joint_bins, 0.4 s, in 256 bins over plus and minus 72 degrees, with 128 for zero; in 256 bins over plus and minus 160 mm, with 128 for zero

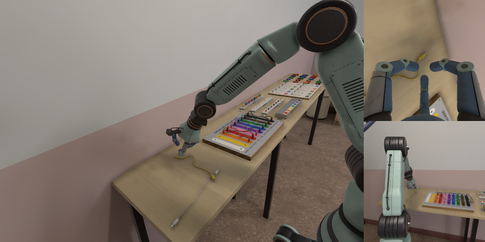R joints -17 10 110 -26 19 91, 542 142 61, 51 6 -86, 54 -80 26, 26, tips 0 -20 133, 18 10 133, -18 11 132. Torso joints 87. Base. Camera 53 584 495, 66 -62 -42, -72 -69 -9

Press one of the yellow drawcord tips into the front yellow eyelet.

127 130 129 120 124 136 46 128 128 128 128 128 128 128 128 128 128 128 128 128
